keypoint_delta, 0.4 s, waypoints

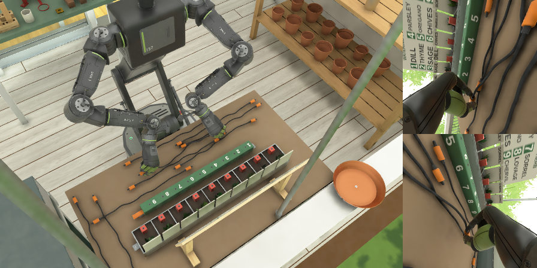R -211 1360 655, -51 78 -35, 55 -2 -84, 2, tips 14 34 124, 16 57 125, 6 45 62, -10 43 56, -22 42 51. L 130 1374 865, 59 79 18, -31 1 95, 2, tips 13 -33 124, 17 -55 126, 7 -45 63, -10 -41 56, -22 -41 51. Base. Camera 2206, 2 85 53, 100 -3 0

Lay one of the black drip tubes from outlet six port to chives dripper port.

R490470491556535530550535538t502512497i502490497m500500500r500500500l501499501 L516468499442535476440535485t504473490i504526487m500500500r500498499l500500500 B500500500
